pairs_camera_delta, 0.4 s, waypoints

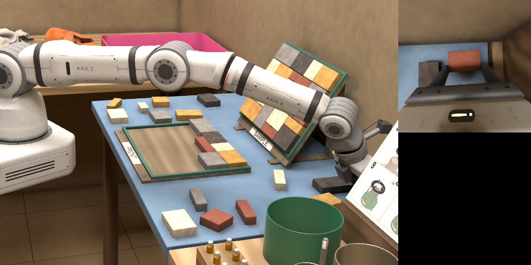R 382 141 1423, 41 76 50, 36 36 -86, 76. Camera 661, 5 -93 -37

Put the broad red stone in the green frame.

position x=-14 y=-44 z=-12 rotation rx=+0.2 ry=-6.7 rz=-2.9 grip=-9
